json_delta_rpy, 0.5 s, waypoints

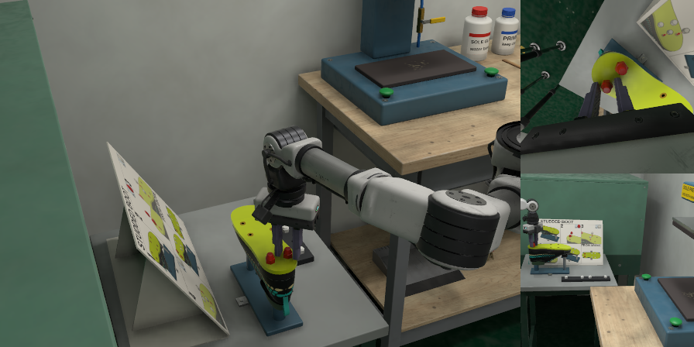R 611 201 961, 0 0 -100, 98 20 0, 24. Base. Camera 125 1052 1717, 46 -72 -51, -85 -52 -3

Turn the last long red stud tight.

{"arm": {"position": {"x": -0.1, "y": 0.0, "z": 0.0}, "rotation": {"roll": 0.1, "pitch": 0.0, "yaw": 19.2}, "grip": 0.00}}
